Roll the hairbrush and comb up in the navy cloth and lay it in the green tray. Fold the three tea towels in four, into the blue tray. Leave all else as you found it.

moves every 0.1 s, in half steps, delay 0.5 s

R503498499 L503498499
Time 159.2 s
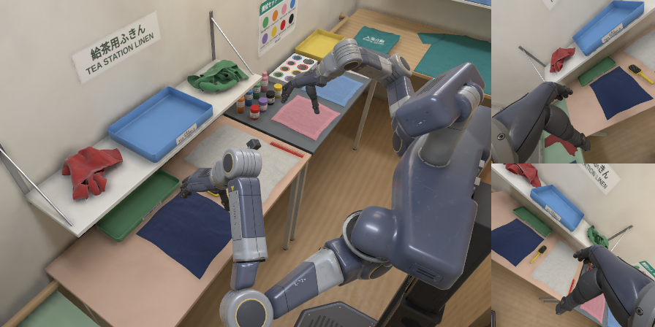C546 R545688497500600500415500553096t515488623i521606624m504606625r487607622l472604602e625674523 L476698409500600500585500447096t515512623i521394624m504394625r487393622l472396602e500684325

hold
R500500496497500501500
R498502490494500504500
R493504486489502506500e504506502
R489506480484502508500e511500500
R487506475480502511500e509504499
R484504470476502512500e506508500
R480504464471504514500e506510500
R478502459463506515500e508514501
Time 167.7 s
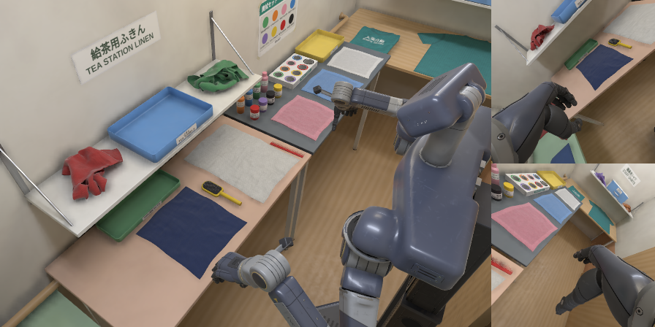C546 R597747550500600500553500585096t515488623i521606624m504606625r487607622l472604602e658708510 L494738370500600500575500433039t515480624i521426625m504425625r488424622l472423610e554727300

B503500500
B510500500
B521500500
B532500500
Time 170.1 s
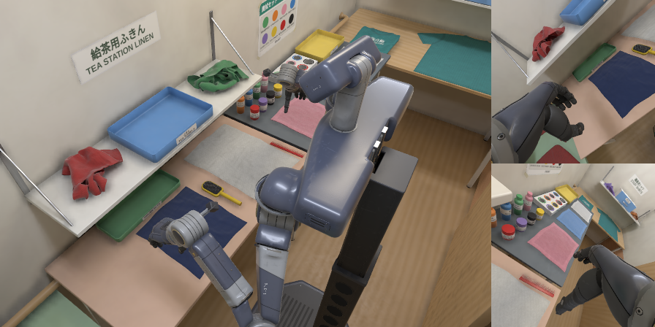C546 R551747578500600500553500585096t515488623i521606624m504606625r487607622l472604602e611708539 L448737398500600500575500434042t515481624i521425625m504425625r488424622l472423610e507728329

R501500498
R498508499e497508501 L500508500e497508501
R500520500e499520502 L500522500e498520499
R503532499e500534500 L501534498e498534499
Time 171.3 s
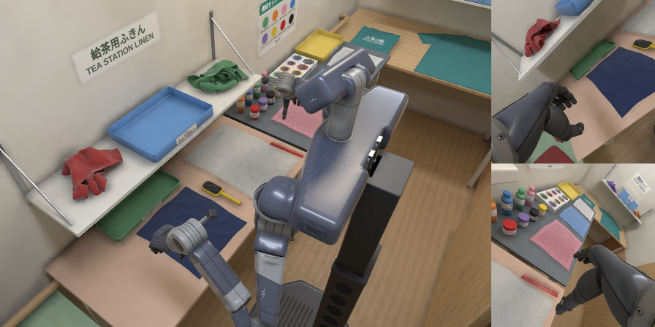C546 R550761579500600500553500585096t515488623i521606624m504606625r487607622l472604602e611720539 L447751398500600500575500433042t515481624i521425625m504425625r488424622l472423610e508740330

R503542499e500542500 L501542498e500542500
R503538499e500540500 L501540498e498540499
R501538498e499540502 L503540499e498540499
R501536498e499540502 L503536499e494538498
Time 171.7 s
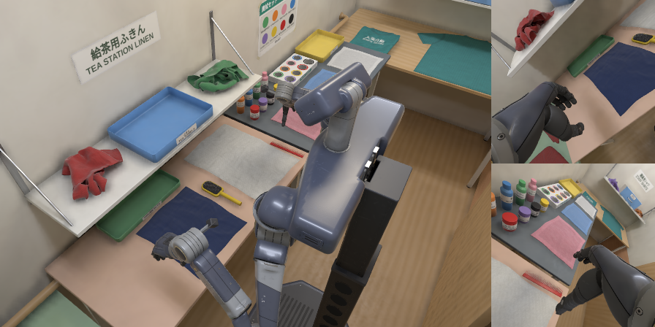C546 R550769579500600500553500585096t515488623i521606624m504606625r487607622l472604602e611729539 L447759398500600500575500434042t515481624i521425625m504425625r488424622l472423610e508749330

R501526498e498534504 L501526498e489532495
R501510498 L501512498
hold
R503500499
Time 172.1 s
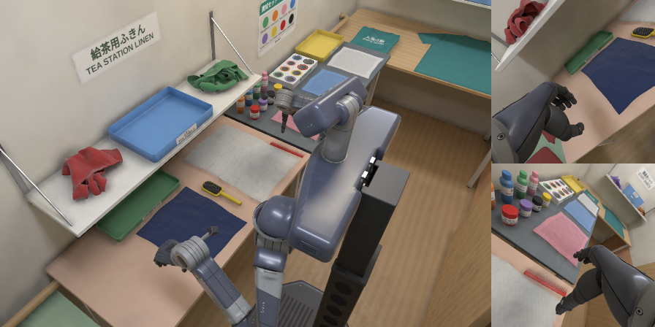C546 R550778579500600500553500585096t515488623i521606624m504606625r487607622l472604602e611739539 L447768398500600500575500434042t515481624i521425625m504425625r488424622l472423610e508758329

hold
hold
hold
Rm500497500
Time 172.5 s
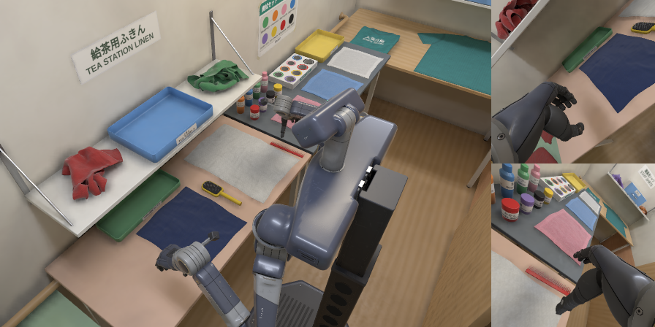C546 R550782579500600500552500585096t515488623i521606624m504606625r487607622l472604602e611743539 L447773398500600500575500434042t515481624i521425625m504425625r488424622l472423610e507762329

Ri498500500m500480498r500487501l500497502
Ri496500500m500453483r500460494l502476507
Ri495500500m502445459r502440468l506444494
Rm503462455r503451451l507440465
Ri498500500m502486469r503477455l504464454
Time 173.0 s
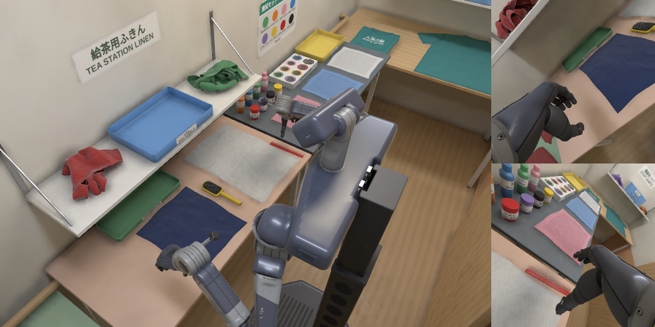C546 R550783579500600500552500585096t515488623i521606624m504606625r487607622l472604602e611743539 L447773398500600500575500434042t515481624i521425625m504425625r488424622l472423610e507762329

Rl501493468
Rm500500496r500500492l500501487
Rt500501500i500498500r500501497l501501495
R503504499t500510501i500490501
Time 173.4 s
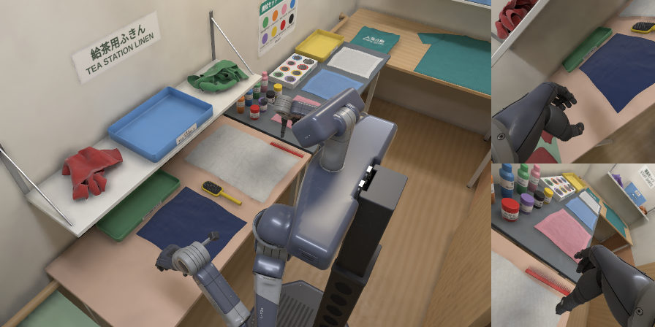C546 R550783579500600500553500585075t515488623i517605624m505550596r488551602l476559604e611743539 L447773398500600500575500434042t515481624i521425625m504425625r488424622l472423610e507762329

R503514499t500514501i500487501r500500499
R504524502t500514499i500485494
R504534502t500512493i500486487
R504538502t500513485i500487484
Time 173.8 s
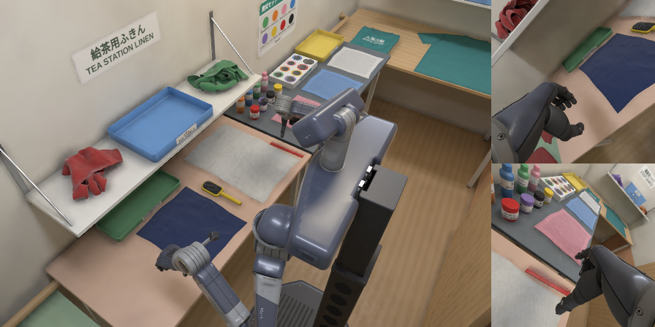C546 R550783579500600500553500585072t515488623i515605624m506544575r490540568l478539562e611743539 L447773398500600500575500434042t515481624i521425625m504425625r488424622l472423610e507762329

R506538502t501510485i501490489
R506538502t501509489i501497495e506512492
R506538502t500504496i500498499e503510493
R506538502t500503499i500499500e501514492
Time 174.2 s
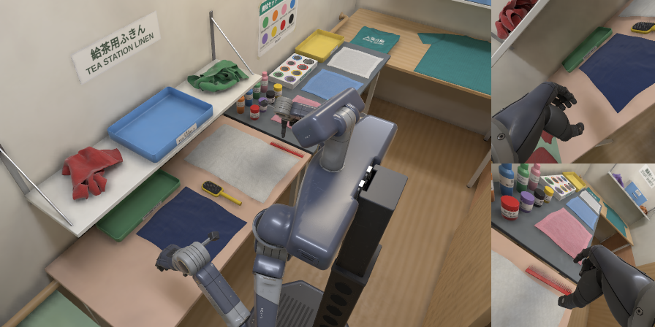C546 R550788579500600499553500585043t515506622i516584618m506544574r490540566l479539560e612746538 L447773398500600500575500434042t515481624i521425625m504425625r488424622l472423610e507763329

R506538502t500502499i500498499l500500499e501514492
R504538502t500500499i500499500
R504538502t500501500i500498500
R506534502t500503499i501496499m500500498r500500498l500500498
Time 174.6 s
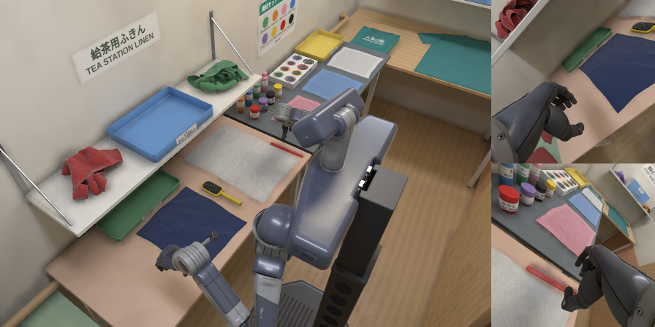C546 R551795580500600500552500585027t516517607i516576608m506544574r490540566l479539560e612749536 L447773398500600500575500434042t515481624i521425625m504425625r488424622l472423610e507762329

R504530502t500499500i500501500m500500499r500500499l500500499
R504524502t500499500i500502500m500500501r500500501l500500501
R504516502m500500501r500500501
R503508499
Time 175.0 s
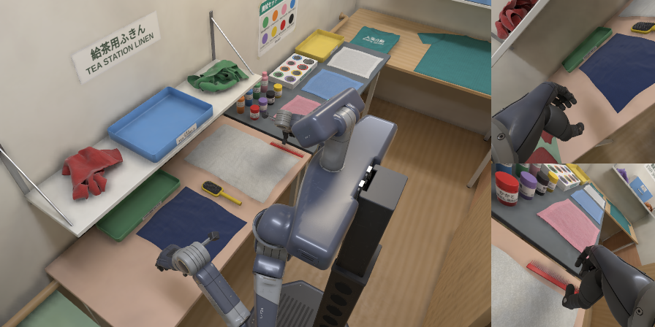C546 R552804581500600500552500585025t516519606i516574607m506544574r490540566l479539559e613752534 L447773398500600500575500434042t515481624i521425625m504425625r488424622l472423610e507763329

hold
hold
hold
hold
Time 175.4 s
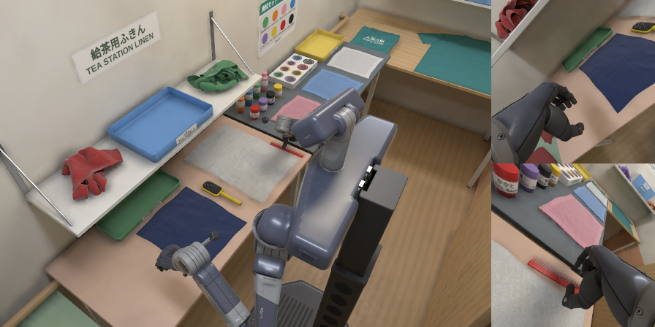C546 R552811581500600500552500585024t516519606i517574607m506544574r490540566l479539559e612754533 L447773398500600500575500434042t515481624i521425625m504425625r488424622l472423610e507763329

hold
R500502500
R500506500
R501510498
R501510498502500501500e499498502
R502510501
R502510501
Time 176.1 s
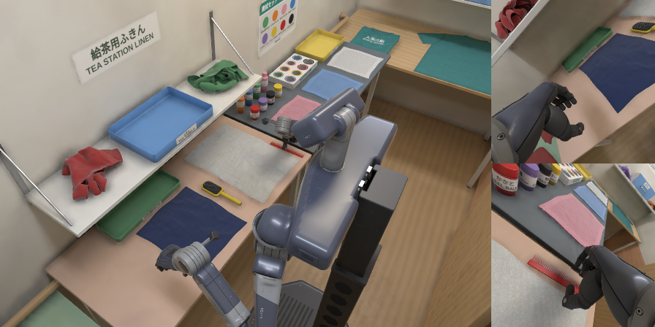C546 R552812581500600500553500585025t516519606i517574607m506544574r490540566l479539560e612755532 L447773398500600500575500434042t515481624i521425625m504425625r488424622l472423610e507763329

R500510500
R500510500
R500510500
R501510498
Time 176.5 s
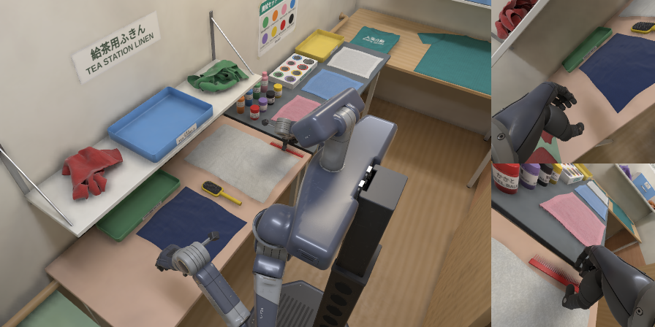C546 R552814581500600500553500585025t516519606i517574607m506544574r490540566l479539560e612755532 L447773398500600500575500434042t515481624i521425625m504425625r488424622l472423610e507763329

R501510498
R500508500
R500506500
hold
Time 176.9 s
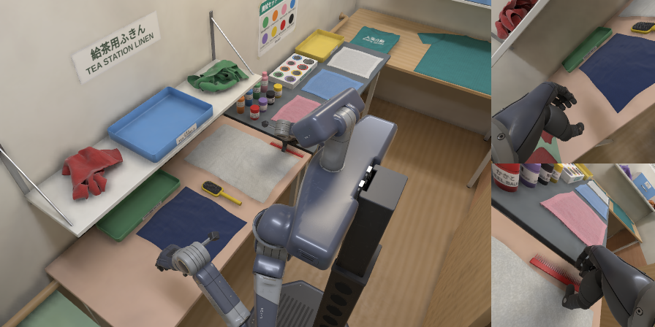C546 R552816582500600500553500585025t516519606i517574607m506544574r490540566l479539560e612756532 L447773398500600500575500434042t515481624i521425625m504425625r488424622l472423610e507763329

hold
hold
hold
R503500499
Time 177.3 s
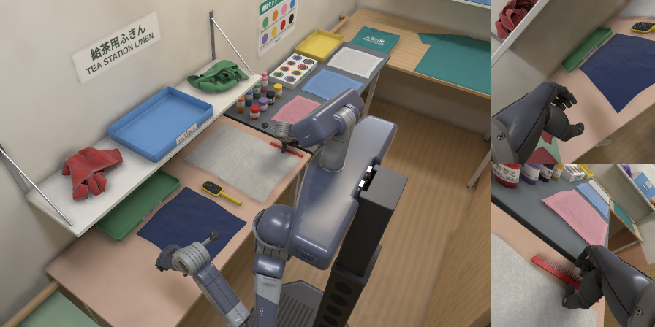C546 R552818582500600500552500585025t516519606i517574607m506544574r490540566l479539560e611757532 L447773398500600500575500434042t515481624i521425625m504425625r488424622l472423610e507763329

hold
R501502498
hold
R501502498
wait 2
R502500501
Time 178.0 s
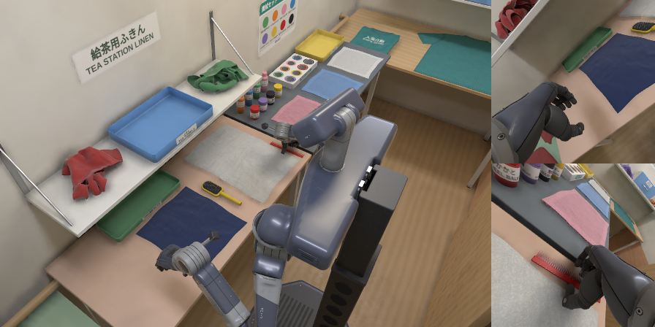C546 R552819582500600500553500585025t516519606i517574607m506544574r490540566l479539560e611757532 L447773398500600500575500434042t515481624i521425625m504425625r488424622l472423610e507763329

hold
R501500498
hold
hold
hold
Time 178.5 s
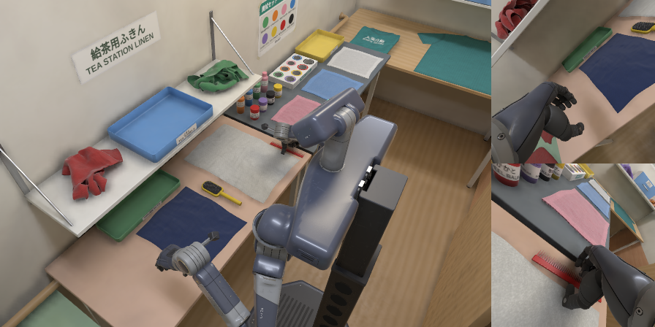C546 R552819582500600500553500585025t516519606i517574607m506544574r490540566l479539560e611757532 L447773398500600500575500434042t515481624i521425625m504425625r488424622l472423610e507763329

R501500498
hold
R501502498
hold
R503502499
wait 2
R500502500t500501500
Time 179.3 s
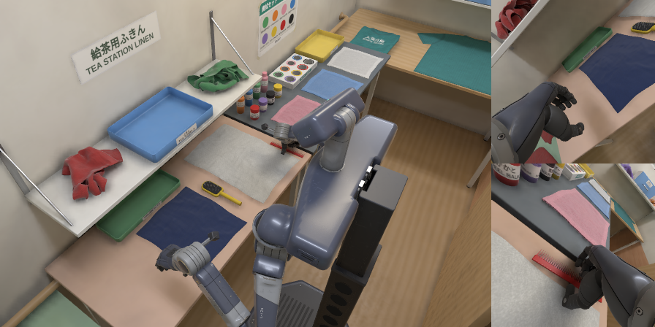C546 R552820582500600500553500585025t516519606i517574607m506544574r490540566l479539560e611758531 L447773398500600500575500434042t515481624i521425625m504425625r488424622l472423610e507763329

hold
R501502498
hold
hold
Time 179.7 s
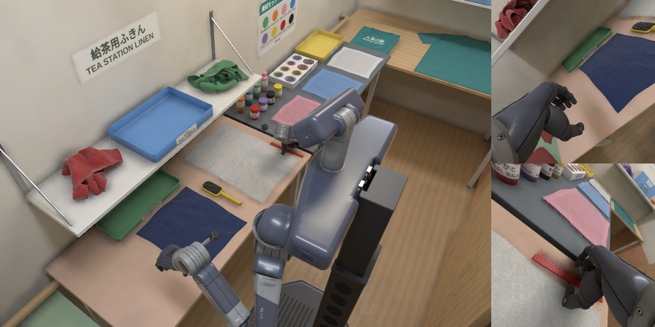C546 R552821582500600500552500585024t516520606i517574607m506544574r490540566l479539560e611758531 L447773398500600500575500434042t515481624i521425625m504425625r488424622l472423610e507763329

hold
R503500499
Rt501500501
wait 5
Rt500505500i500495500
hold
hold
Ri500496500
Rt500502500i500496500
Ri500498500
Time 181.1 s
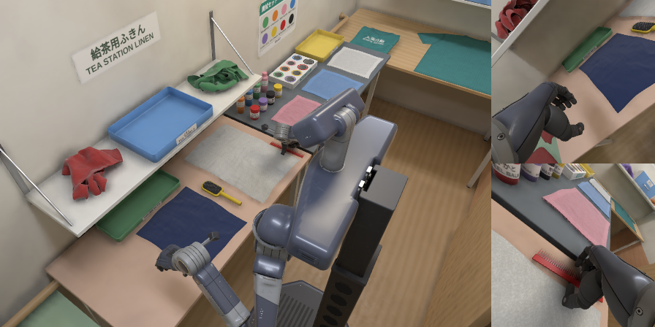C546 R552821582500600500552500585024t517520606i517574607m506544574r490540566l479539560e611758531 L447773398500600500575500434042t515481624i521425625m504425625r488424622l472423610e507763329

Rt500501500i500498500l500500499
Rt501503499i501496499m500500497r500500497l500500497
Ri501495499l501500497
Rm500500497r500500497
Rt500504499m500500497r500500497l501501498
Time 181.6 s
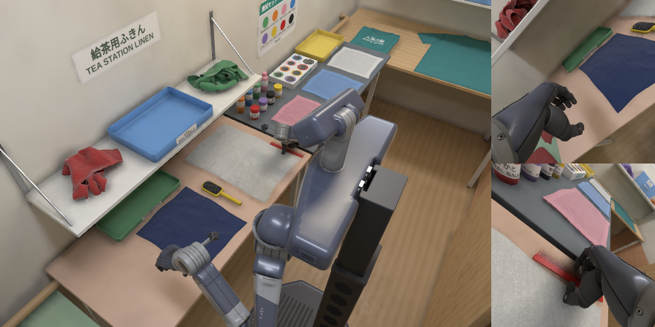C546 R552821582500600500553500585016t517525606i517568608m506544574r490540566l479539560e611758531 L447773398500600500575500434042t515481624i521425625m504425625r488424622l472423610e507763329

Rm500500497r500500497l500500498
Rm500500497r500500497l500500498
Rm500500497l500500498
hold
Rm500500497r499501499l500501498
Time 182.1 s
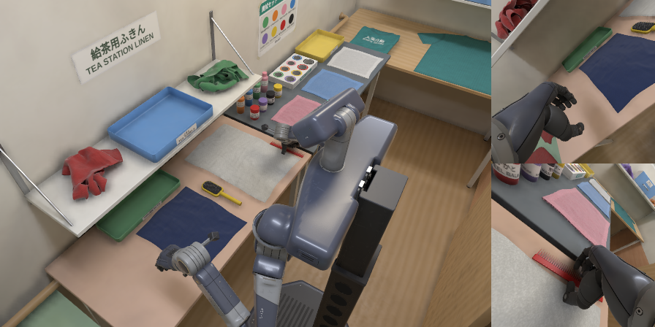C546 R552820582500600500553500585016t517525606i517568608m506544571r490540563l479539557e611758531 L447773398500600500575500433042t515481624i521425625m504425625r488424622l472423610e507763329

hold
R502500501
R502498501m500501500r500501499l500501499
R500494500
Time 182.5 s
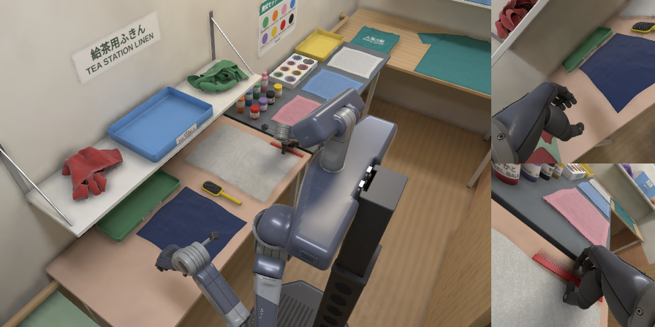C546 R552820582500600500553500585016t517525606i517568608m506544567r491540559l479540554e611758531 L447773398500600500575500434042t515481624i521425625m504425625r488424622l472423610e507763329

R501488498
R501484498
R503484499
R503484499
R503484499
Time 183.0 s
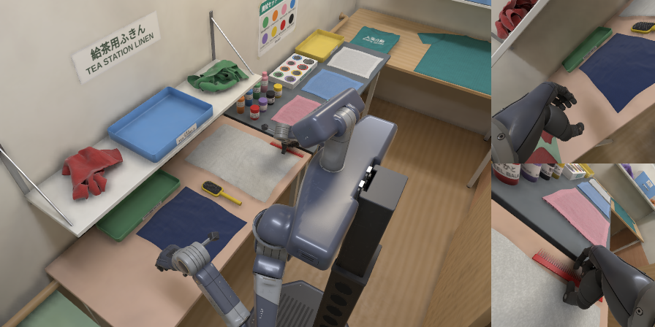C546 R552820582500600500553500585016t517525607i517568608m506544565r490541558l478541552e611758531 L447773398500600500575500434042t515481624i521425625m504425625r488424622l472423610e507763329

R501484498
R501486498
R500486500
R502486501
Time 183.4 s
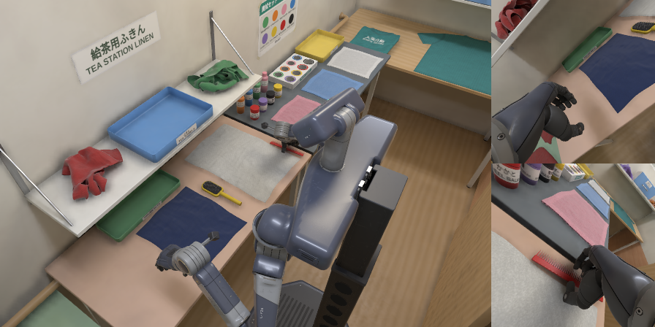C546 R552817582500600500553500585016t517525607i517568608m506545565r490541558l478541552e611757532 L447773398500600500575500434042t515481624i521425625m504425625r488424622l472423610e507763329

R501488498
R501492498
R501494498
hold
